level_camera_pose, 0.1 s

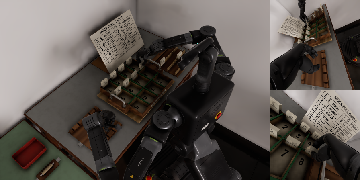R 51 1041 1097, -2 100 1, -80 -2 60, 10, tips 15 33 124, 24 58 126, 6 59 125, -10 43 56, -22 42 51. L -125 985 578, 0 100 0, -28 0 -96, 30, tips 15 -25 124, 24 -70 125, 7 -69 125, -10 -41 66, -22 -39 60. Base. Camera 1150, 0 77 64, 100 -1 0
R513760524498600501420498560010t500500500i500500500m500500500r500500500l500500500 L469746394500600500472500404030t500500500i500500500m500500500r500500500l500500500 B500500500

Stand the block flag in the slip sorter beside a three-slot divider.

R513760524500600500421500561000t501512496i499492497m500495498 Lt500501500r500500499
